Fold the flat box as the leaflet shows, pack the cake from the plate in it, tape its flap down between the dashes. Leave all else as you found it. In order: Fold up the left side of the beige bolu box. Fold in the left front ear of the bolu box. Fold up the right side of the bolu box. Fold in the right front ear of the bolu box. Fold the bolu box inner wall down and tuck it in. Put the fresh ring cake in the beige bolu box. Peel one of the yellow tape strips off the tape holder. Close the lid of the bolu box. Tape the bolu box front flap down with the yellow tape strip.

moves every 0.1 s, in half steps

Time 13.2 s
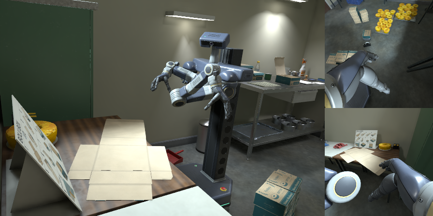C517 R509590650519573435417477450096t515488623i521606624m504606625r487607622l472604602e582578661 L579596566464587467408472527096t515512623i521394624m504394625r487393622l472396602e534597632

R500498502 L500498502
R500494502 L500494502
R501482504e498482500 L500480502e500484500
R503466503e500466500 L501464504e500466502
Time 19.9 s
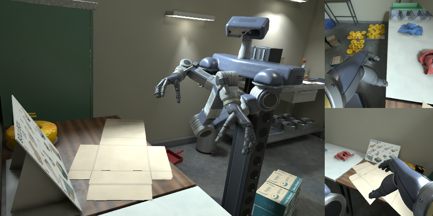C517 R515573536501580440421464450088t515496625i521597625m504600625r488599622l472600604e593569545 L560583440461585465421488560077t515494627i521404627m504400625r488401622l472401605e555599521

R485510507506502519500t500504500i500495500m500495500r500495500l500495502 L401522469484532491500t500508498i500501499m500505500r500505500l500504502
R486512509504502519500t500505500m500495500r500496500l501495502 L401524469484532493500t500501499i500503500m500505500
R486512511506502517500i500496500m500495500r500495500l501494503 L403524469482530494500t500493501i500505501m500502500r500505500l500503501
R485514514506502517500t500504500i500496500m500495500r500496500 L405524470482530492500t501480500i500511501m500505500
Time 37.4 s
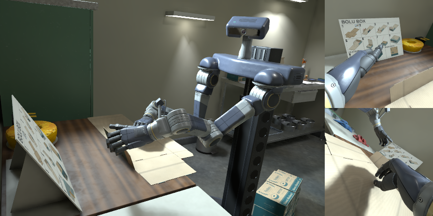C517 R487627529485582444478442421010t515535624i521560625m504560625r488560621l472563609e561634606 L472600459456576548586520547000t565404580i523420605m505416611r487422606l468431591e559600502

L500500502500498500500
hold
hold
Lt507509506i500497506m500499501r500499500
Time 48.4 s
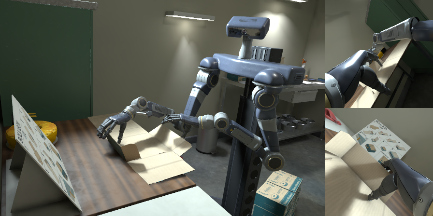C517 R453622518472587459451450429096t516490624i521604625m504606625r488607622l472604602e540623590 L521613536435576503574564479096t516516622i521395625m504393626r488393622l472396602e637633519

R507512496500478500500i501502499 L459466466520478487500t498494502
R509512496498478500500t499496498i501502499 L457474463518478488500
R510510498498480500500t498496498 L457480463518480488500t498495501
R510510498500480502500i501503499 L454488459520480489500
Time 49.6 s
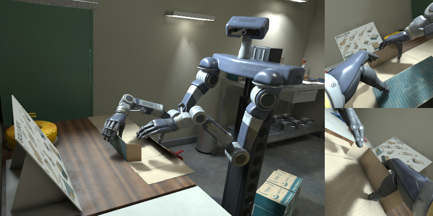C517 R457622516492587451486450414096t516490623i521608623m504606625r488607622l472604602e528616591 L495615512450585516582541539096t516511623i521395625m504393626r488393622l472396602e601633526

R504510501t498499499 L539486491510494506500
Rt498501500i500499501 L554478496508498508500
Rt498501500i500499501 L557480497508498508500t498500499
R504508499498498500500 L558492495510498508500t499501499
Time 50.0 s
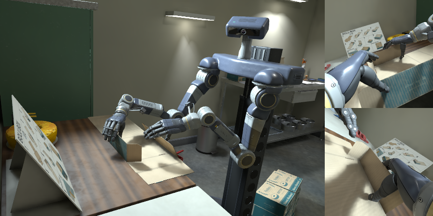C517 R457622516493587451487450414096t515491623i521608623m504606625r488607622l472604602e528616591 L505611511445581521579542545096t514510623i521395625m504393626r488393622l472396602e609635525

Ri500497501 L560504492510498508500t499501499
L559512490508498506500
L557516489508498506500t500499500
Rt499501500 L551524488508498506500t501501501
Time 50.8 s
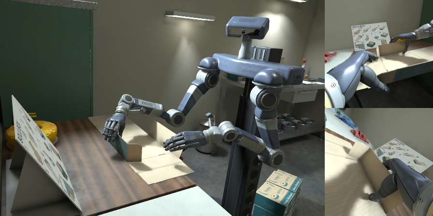C517 R458622516493587451487450414096t515491622i521606624m504606625r488607622l472604602e528616591 L525621505437572528573543553096t515512623i521395625m504393626r488393622l472396602e643631523

hold
hold
Rt500500501
L500500502
hold
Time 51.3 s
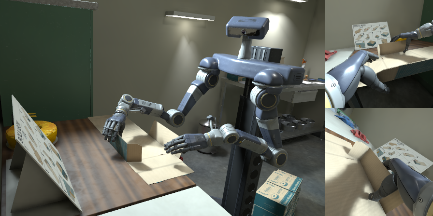C517 R458622516493587451487450414096t515492623i521605624m504606625r488607622l472604602e528616591 L525622504437572528573543553096t515512623i521395625m504393626r488393622l472396602e645631523

hold
Ri500499500
Ri500498500
Ri500499500
Rt501500500i500501500
Ri500502500
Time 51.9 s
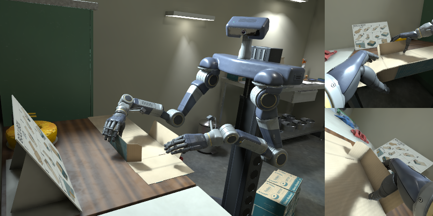C517 R458622516493587451487450414096t515493623i521604624m504606625r488607622l472604602e528616591 L525622504437572528573543553096t515512623i521395625m504393626r488393622l472396602e645631523

hold
hold
hold
hold
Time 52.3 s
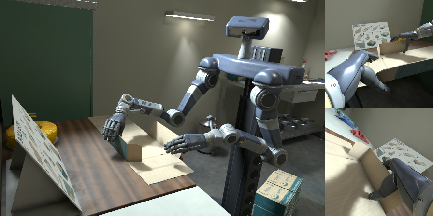C517 R458622516493587451488450414096t516492623i521607624m504606625r488607622l472604602e528616591 L525622504437572528573543553096t515512623i521395625m504393626r488393622l472396602e645631523

Rt501500500 L487494480500502500500
L471488462500504500500
L457486463
L451486474
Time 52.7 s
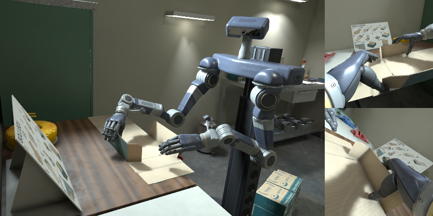C517 R457622516493587451488450414096t516492623i521606624m504606625r488607622l472604602e528616591 L518620498437572530574543552096t515512623i521395625m504393626r488393622l472396602e633634524

Ri500499501 L448486489
L447488502
L449490518
L452492532
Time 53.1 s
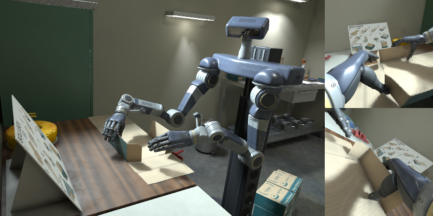C517 R457622516493587451488450414096t516492623i521605624m504606625r488607622l472604602e528616591 L507617499438572530574543552096t514513622i521395625m504393626r488393622l472396602e618635525

Ri500501500 L463496543t501498501
L475500553
L490504556
L501506549t502499500
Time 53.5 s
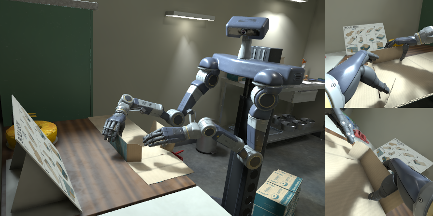C517 R457622516493587451488450414096t516492623i521607624m504606625r488607622l472604602e528616591 L502618510437572529574543552096t514511623i521395625m504393626r488393622l472396602e617635525

L506502507
Ri500498501 L507496459
L524496433
L543498429t500502500
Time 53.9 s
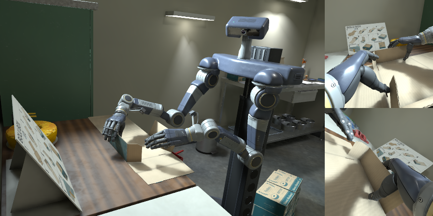C517 R457622516493587451488450414096t516492623i521606624m504606625r488607622l472604602e528616591 L506617502437572529574543552096t516511623i521395625m504393626r488393622l472396602e617635525

L555498426t499501500
L558498423
L564500430498504500500
L571500441496506499500
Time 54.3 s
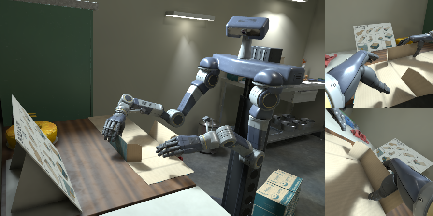C517 R457622516493587451488450414096t516492623i521606624m504606625r488607622l472604602e528616591 L519617486438572530575544550096t515512623i521395625m504393626r488393622l472396602e619635525

L580502457493510497500
Ri501499501 L588506472491516496500
L591510485489518496500
L589516496489516496500
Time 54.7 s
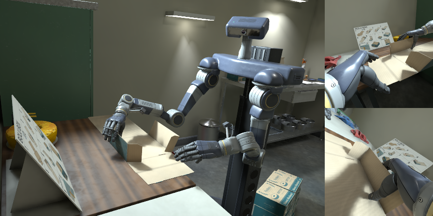C517 R457622516493587451488450414096t516492623i522604625m504606625r488607622l472604602e528616591 L538619480442576531580546539096t515512623i521395625m504393626r488393622l472396602e622635527

L586526509489516496500
Ri500501500 L583534522491516496500e576486526
L579538533493514497500e596476533
L574538536493512497500
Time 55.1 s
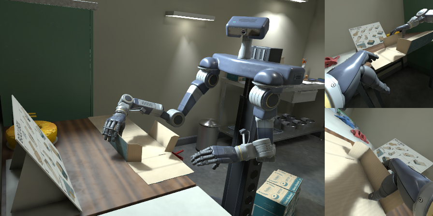C517 R458622516493587451488450414096t515492623i522605624m504606625r488607622l472604602e528616591 L556626485447579531585546527096t515512623i521395625m504393626r488393622l472396602e639632533

Ri500501500 L547526524
hold
L498502500500502500500
L498500500
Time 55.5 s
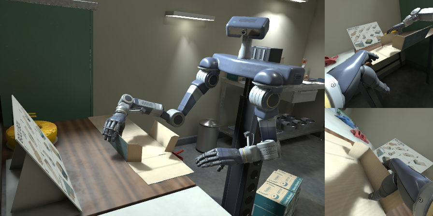C517 R457622516493587451488450414096t516492623i521605624m504606625r488607622l472604602e528616591 L560629487448580531585546524096t515512623i521395625m504393626r488393622l472396602e646629536

Ri499501500
hold
hold
hold
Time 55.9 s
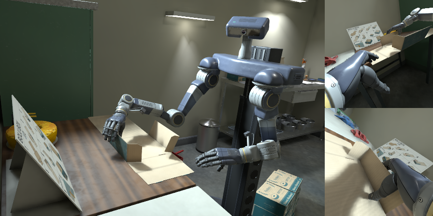C517 R458622516493587451488450414096t516493623i520606624m504606625r488607622l472604602e528616591 L560629487448580531585546524096t515512623i521395625m504393626r488393622l472396602e645629536

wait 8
Rt502499499
hold
hold
Ri501499500
hold
hold
hold
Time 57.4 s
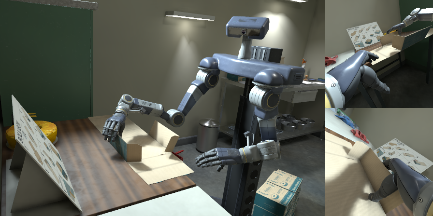C517 R457622516493587451488450414096t516492622i521605624m504606625r488607622l472604602e528616591 L560629487448580531585546524096t515512623i521395625m504393626r488393622l472396602e645629536

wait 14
Rt502500500
hold
hold
Rt503499500
hold
hold
hold
hold
hold
hold
hold
hold
hold
L500534500
L497568497
L494574493
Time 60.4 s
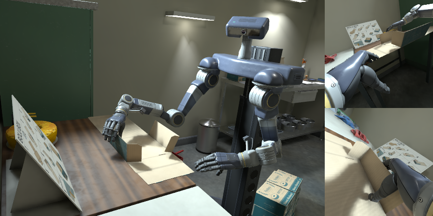C517 R457622516493587451488450414096t516492622i521605624m504606625r488607622l472604602e528616591 L559636487448580531585546524096t515512623i521395625m504393626r488393622l472396602e648628537

L488560491
L476532485
L466502479
L472468484
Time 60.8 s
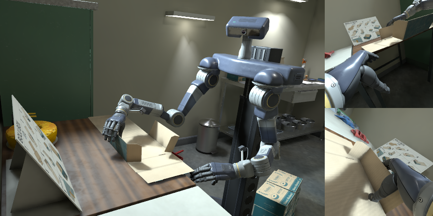C517 R457622516493587451488450414096t516492622i521605624m504606625r488607622l472604602e528616591 L554644484448579531585546524096t515512623i521395625m504393626r488393622l472396602e643630535

L484444493m499500499
L490430502498502498500
L492424508498504500500
L486424511497510503500
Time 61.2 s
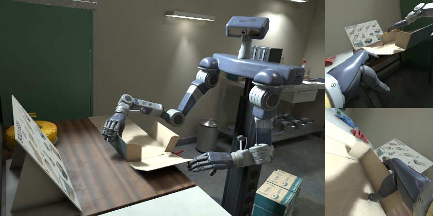C517 R457622516493587451488450414096t516492622i521606624m504606625r488607622l472604602e528616591 L551630483449580531586546523096t515512623i521396625m503394625r488393622l472396602e635633531

L483430514495514505500
L480444521502506510500
L480458529509492514500m501501500
L482468537515484519500
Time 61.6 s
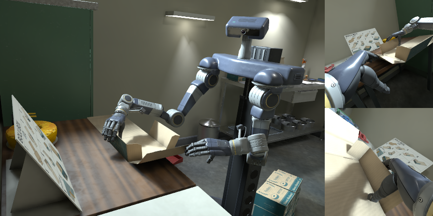C517 R457622516493587451487451414096t518491622i521607623m504606625r488607622l472604602e528616591 L547617488444576534583551521096t515512623i521396625m504394625r488393622l472396602e629634529

Rt500501501 L483472541519480522500
Rt500501501i500496501 L481474541522476524500i501497499
R502508500t500501501i500495502 L480478537519476522500e591460522
Ri500493502 L488486521511486514500e561472505
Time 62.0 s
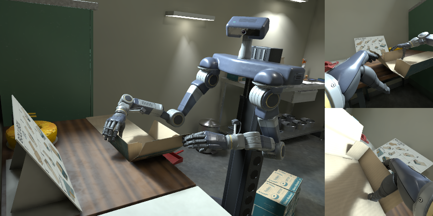C517 R458622516493587451488450414096t518491623i521604624m504606625r488607622l472604602e528616591 L542611496428561533569559542096t515512623i521395624m504394625r488393622l472396602e650627535

Rt499501500i500493502 Le530486489
L500498500500500502500e518494481
Ri500496501 L495496507503496505500t500499500r500501500l500501501e522492489
Ri500497501 L487488524511486512500i501500500
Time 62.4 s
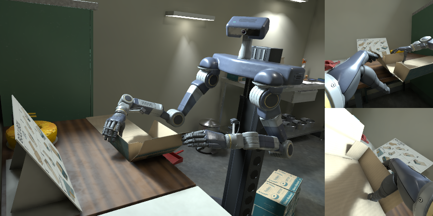C517 R457622516493587451487450414096t518491623i521599626m504606625r488607622l472604602e528616591 L541610497425557533566560545096t515512623i521394624m504394625r488394622l472396602e656624532

Rt498501500i500497501 L480484537516480515500
Ri500497501 L475486545514476515500
L474490547511476512500i500501500
Rt498501500 L472492549508480506500
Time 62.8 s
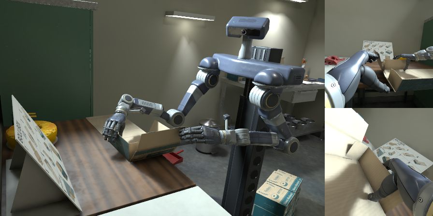C517 R458622516493587451487450414095t517491622i521597627m504606625r488607622l472604602e528616591 L536607506415546525550561561096t515511623i521394624m504394625r488395622l472397603e662620537

Rt498501500i500499500 L470496550505484503500
L468500546502484502500
L463502543500486500500t500499500i501498499m500502500r500501500e455486582
Rt498500500 L459500520498494500500e452508534
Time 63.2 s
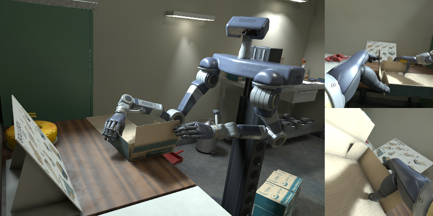C517 R458622516493587451487450414094t517492622i521596626m504606625r488607622l472604602e528616591 L529607515411544514541560569096t515511623i521399626m504395625r488395622l472397603e654617556

Ri500501500 L457500493497504503500t500499501m500502500r500502500l500501501e454536480
L458500477495510503500r500501500e455548447
Ri500499500 L459502473495510503500e459546440
Ri500499500 L473500482497506503500t500498500i500495498e474528457
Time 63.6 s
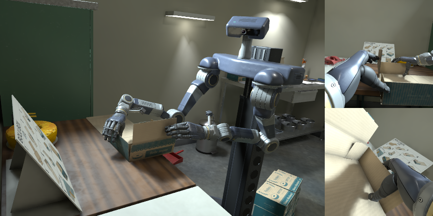C517 R457622516493587451487450414094t516493622i521598626m504606625r488607622l472604602e528616591 L519607511411543517543563565096t515511623i521400626m504396625r488396622l472398604e644626548

Lt500498501e490512484
Ri500499500 Li500494498
Lt500498501
Ri500498501 Li501495497
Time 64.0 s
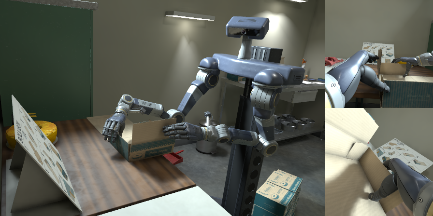C517 R457622516493587451487450414093t516493623i520596626m504606625r488607622l472604602e528616591 L518607511411543517543564564096t515509624i521397625m504396625r488396622l472398604e643627546

L500500500
hold
Ri501501500 Li501496498
Ri501502499 Li500495497
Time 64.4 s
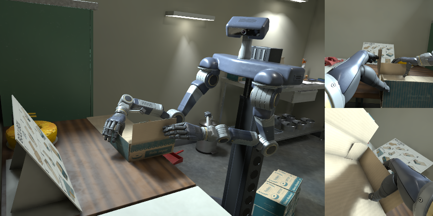C517 R458622516493587451487450414093t516493623i521597627m504606625r488607622l472604602e528616591 L518607511411543517543564564096t515509624i521397625m504396625r488396622l472398604e643627546

Ri501502499
Ri500502499 Li500494497
Ri500507499
Ri500507499 Li501494497
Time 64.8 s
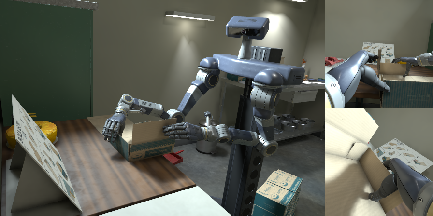C517 R458623516493587451487450414095t516493623i521600625m504606625r488607622l472604602e528616591 L518607511411543517543564564096t515509624i521395624m504396625r488396622l472398604e643627546

hold
Li501495497
Rt500499500 Li501495497
Ri500501500
hold
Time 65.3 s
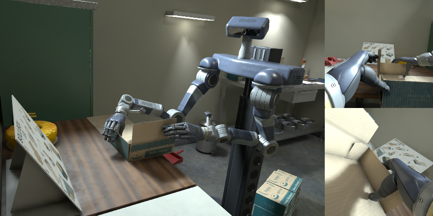C517 R457622516493587451487450414096t516493623i521605624m504606625r488607622l472604602e528616591 L518607511411543517543564564096t515509624i521393624m504396625r488396622l472398604e643627546

Ri500502499 Lt499500500
Li501496498
Ri500501500
Ri500499500
hold
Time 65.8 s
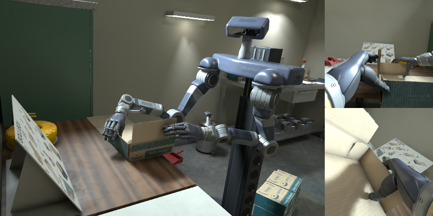C517 R457622516493587451487450414096t516494623i521606624m504606625r488607622l472604602e528616591 L518607511411543517543564564096t515509624i521393624m504396625r488396622l472398604e643627546

Li501497498
Li501497498
Li500497498
Li500496498
Lt500500499
hold
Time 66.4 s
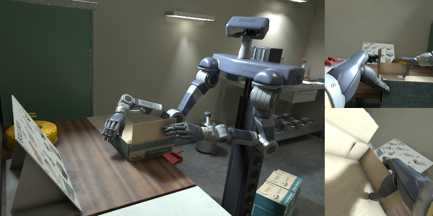C517 R457623516493587451487450414096t516494623i521605624m504606625r488607622l472604602e528616591 L518607511411543517543564564096t515509624i521394624m504396625r488396622l472398604e643627546

hold
Lt500500501
hold
hold
